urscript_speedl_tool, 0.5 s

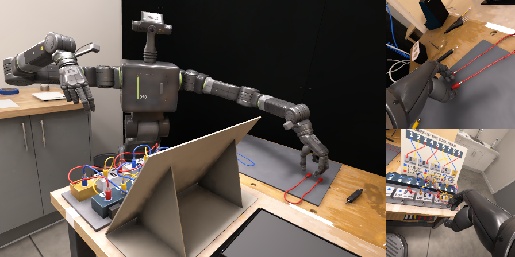R -330 203 756, 22 97 13, 49 0 -87, 28, tips 15 26 124, 24 68 125, 6 68 125, -10 40 66, -21 39 60. L 484 395 797, 0 100 1, -68 -1 74, 28, tips 15 -26 125, 24 -68 126, 7 -68 126, -10 -41 66, -22 -39 59. Base. Camera 1292, 3 32 95, 100 -8 0

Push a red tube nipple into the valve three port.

speedl(in_tool([0.000, -0.001, 0.000, 0.00, 0.00, 0.00]), a=5) # right
rq_move(181) # right
set_thumb([0.000, 0.000, 0.000]) # right
set_index([0.000, 0.000, 0.000]) # right
set_middle([0.000, 0.000, 0.000]) # right
set_ring([0.000, 0.000, 0.000]) # right
set_little([0.000, 0.000, 0.000]) # right
speedl(in_tool([0.001, 0.000, 0.024, 0.00, 0.00, 0.00]), a=5) # left
rq_move(181) # left
set_thumb([0.000, 0.000, 0.000]) # left
set_index([0.000, 0.000, 0.000]) # left
set_middle([0.000, 0.000, 0.000]) # left
set_ring([0.000, 0.000, 0.000]) # left
set_little([0.000, 0.000, 0.000]) # left
set_base([0.000, 0.000, 0.000])
